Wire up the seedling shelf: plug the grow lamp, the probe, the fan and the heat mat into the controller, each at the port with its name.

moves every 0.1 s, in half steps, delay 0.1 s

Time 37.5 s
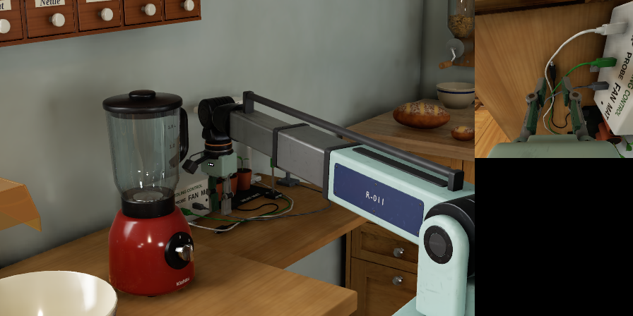C516 R485652680500600500424500565027e498597658

hold
hold
R497510494500500498492
R497518490
R494530489
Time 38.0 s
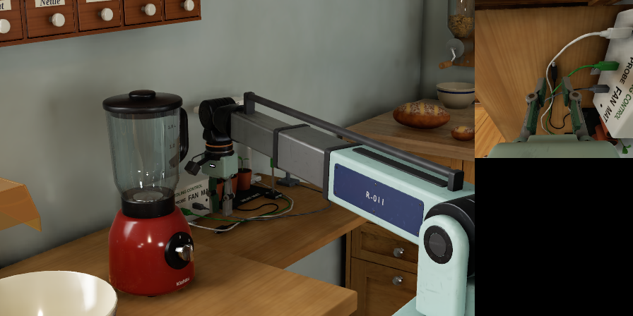C516 R485653679500600500422500562027e498597658

R497534492500500500500
R500534502
R503532510
R506526513
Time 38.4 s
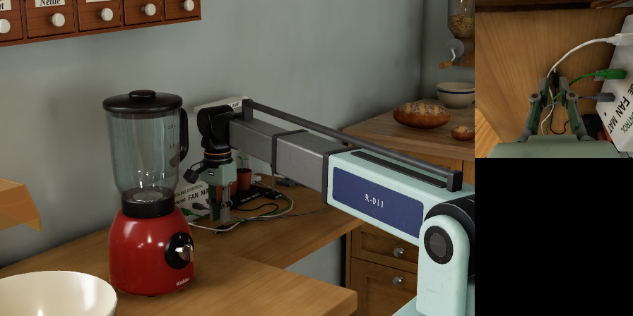C516 R484658678500600500422500562019e497601657

R504524512
R503520508
R501516504
R500512502
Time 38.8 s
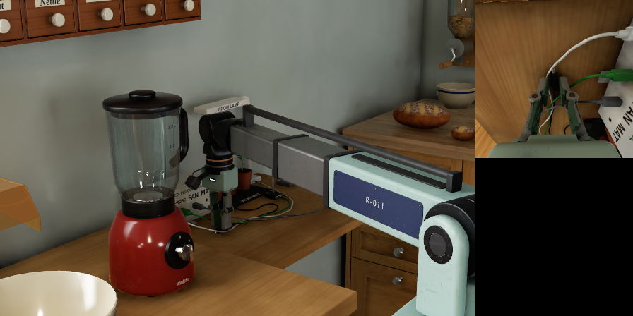C516 R485662680500600500422500562019e498605658

hold
hold
R500502500
R500502500500500500481
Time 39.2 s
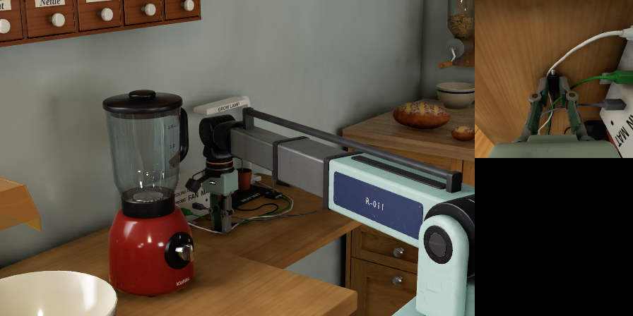C516 R485663680500600500422500562019e498606659

hold
hold
hold
hold
hold
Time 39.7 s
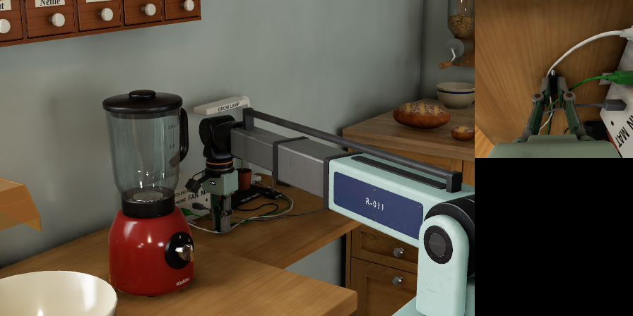C516 R485663680500600500422500562012e498606659

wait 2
R500482500500506500500
R500466500500512500500
R500456500500526500500
R500456500500538500500
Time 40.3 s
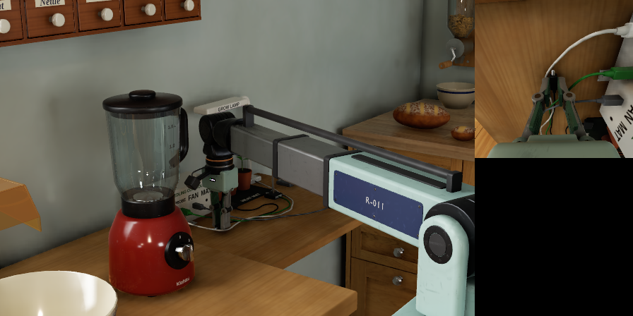C516 R485660680500600500424500565012e498604659

R501460504500546500500
R501462506500552500500
R502466514500552500500
R503470520500554500500
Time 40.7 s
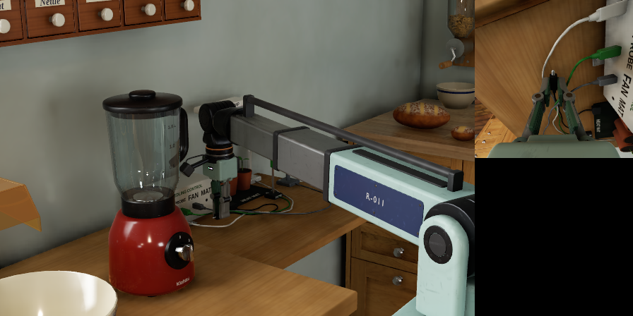C516 R485654681500600500442500582012e498599659

R504476526500554500500
R504482530500554500500
R503490534500554500500
R503494536500552500500
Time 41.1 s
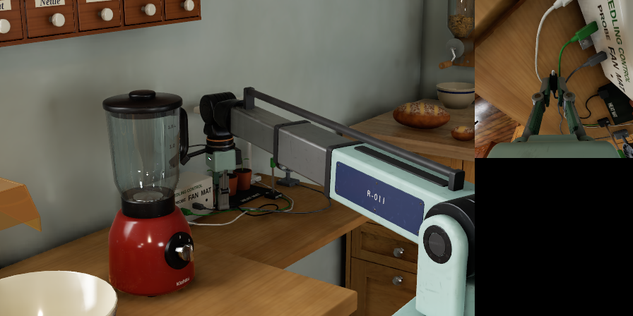C516 R486650684500600500468500595012e498595662

R504498538500552500500
R506500538500552500500
R503502536500554500500
R503502536500554500500
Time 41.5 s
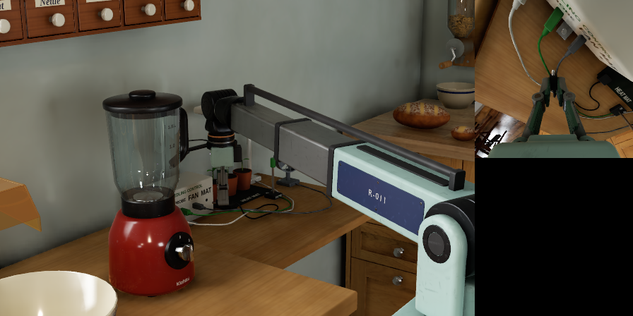C516 R486650690500600500493500600012e498594668

R501504536500554500500
R499504536500554500500
R497508537500554500500
R495510535500554500500
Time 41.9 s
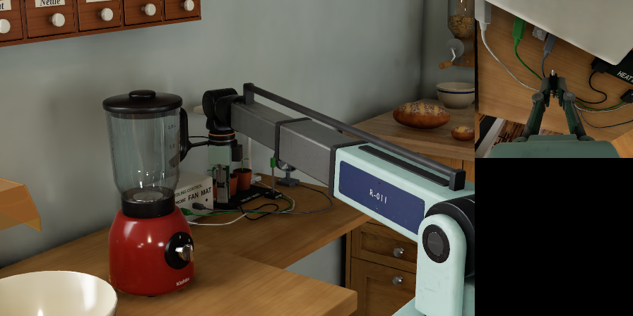C516 R486650696500600500526500597012e498595673

R491514534500552500500
R488516530500552500500
R484518527502546500500
R483520523502538500500
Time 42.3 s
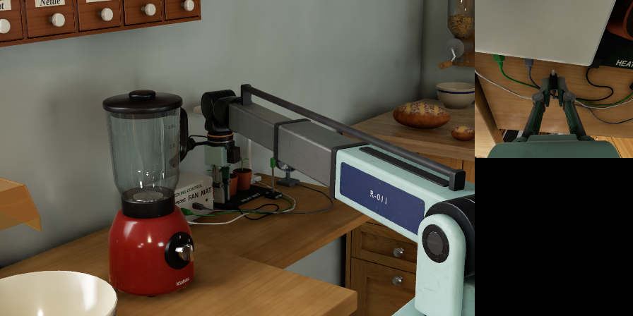C516 R485653701500600499552500585012e497596679

R486514514
R491510507500512500500
hold
hold
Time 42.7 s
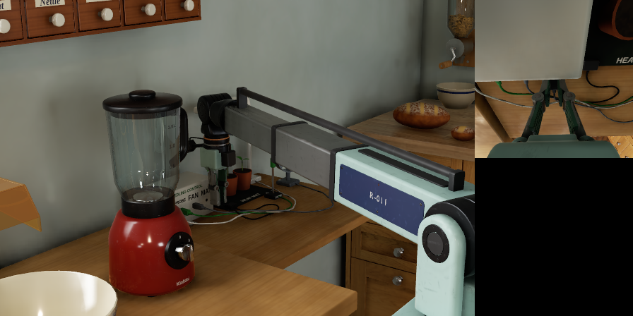C516 R483655703500600500563500578012e495599681

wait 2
R495498505
R491498509
R488498512
R486500512
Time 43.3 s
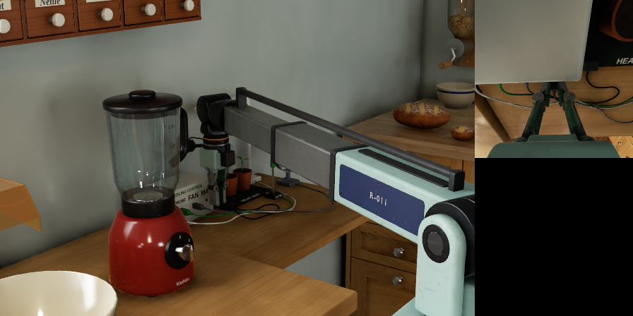C516 R482655704500600500563500578012e494599682

R486500512
R484500513
R484500513
R482500515
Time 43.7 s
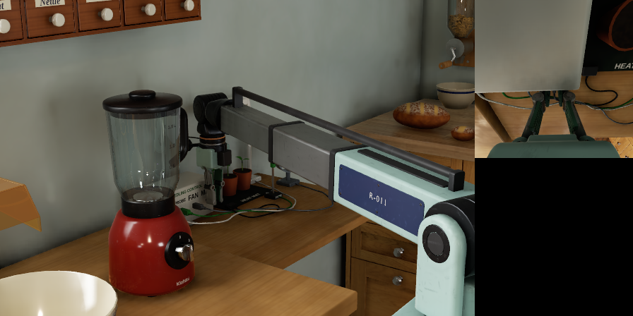C516 R481655706500600500563500578012e492599684

R480500515
R480500515
R482500515
hold
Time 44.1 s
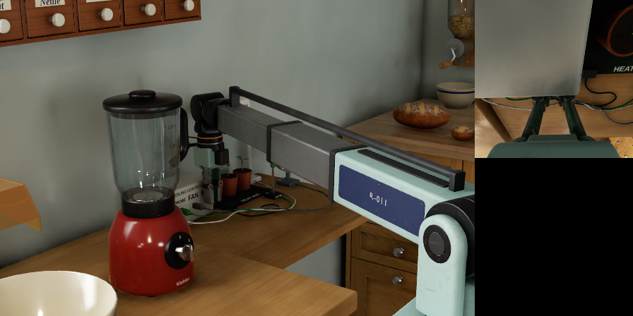C516 R479655706501600499563500578012e490599685

hold
R493500505
R498500502
R502500500
R504500497
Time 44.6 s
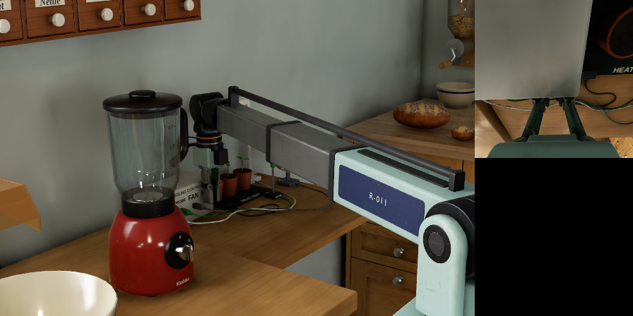C516 R479655707501600499563500577012e490599685

hold
hold
hold
R504500497500500500515
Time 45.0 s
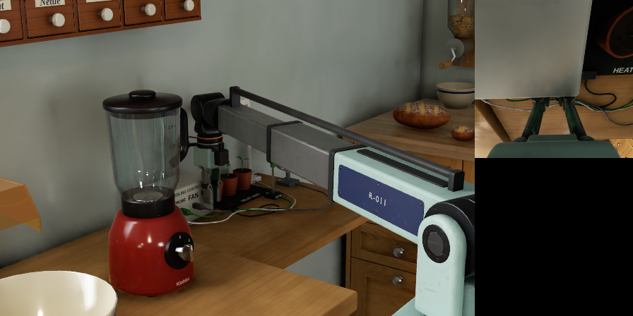C516 R479655707500600500563500578012e491599685

hold
hold
hold
hold
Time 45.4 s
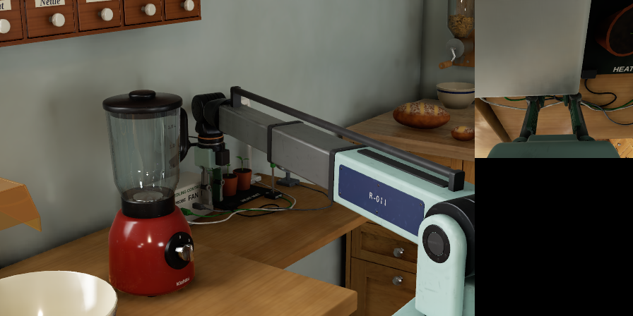C516 R479655707500600500563500578027e491599684

hold
R503480495
R508460489500500500540
R518438469500500500540
R524428446500500500540
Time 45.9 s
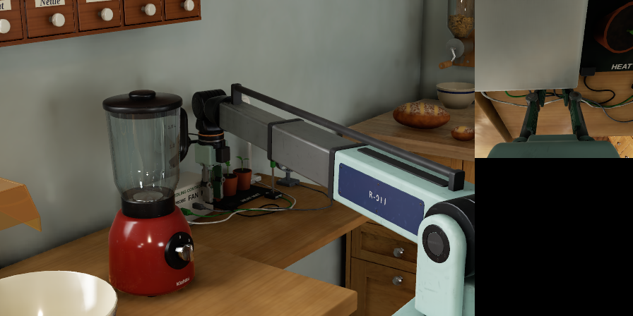C516 R480652706500600500563500578027e492597684

R528436415500500500540
R530448392500500500540
R529460382500500500528
R527468385
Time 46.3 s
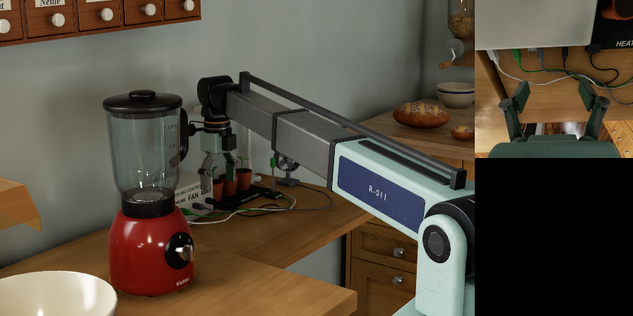C516 R484642693500600500563500577092e496588673

R522474404
R519478424
R513488452
R506494475
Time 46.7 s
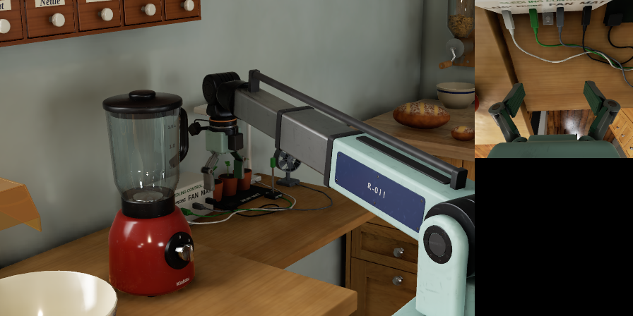C516 R488638678500600501563500578096e500584657

hold
hold
hold
hold
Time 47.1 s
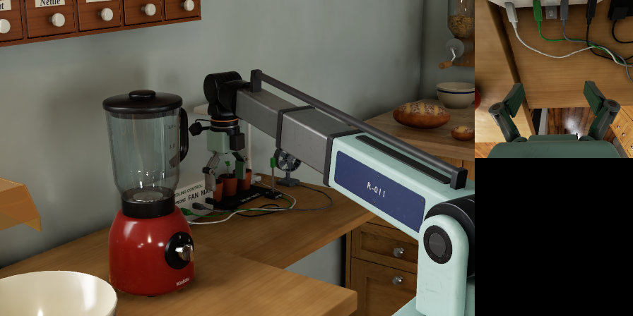C516 R488637676500600500563500577096e501584654

hold
hold
hold
hold
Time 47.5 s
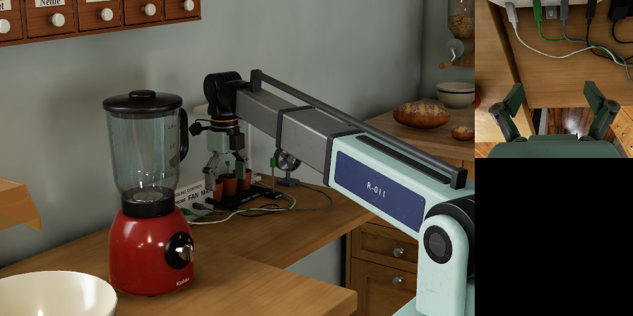C516 R488637676500600500563500578096e501584654

hold
hold
hold
hold
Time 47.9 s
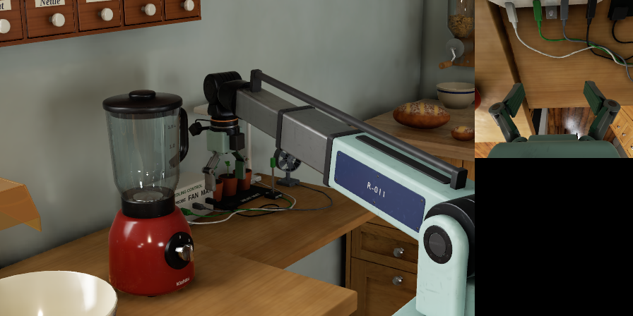C516 R488637676500600500563500578096e501584654

done
